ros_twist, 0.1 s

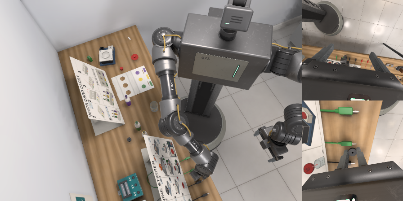R 529 37 15, 0 0 -100, -78 62 0, 24. L 400 260 327, 0 0 -100, 83 55 0, 110. Base. Camera 730 -97 1338, -39 -16 -91, -25 97 -6

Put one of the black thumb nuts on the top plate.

right_twist: {linear: {x: 0.000, y: 0.000, z: 0.000}, angular: {x: 0.00, y: 0.00, z: 0.00}}
right_gripper: {position: 0.000}
left_twist: {linear: {x: 0.000, y: 0.000, z: 0.000}, angular: {x: 0.00, y: 0.00, z: 0.00}}
left_gripper: {position: 0.110}
cmd_vel: {linear: {x: 0.000, y: 0.000}, angular: {z: 0.00}}
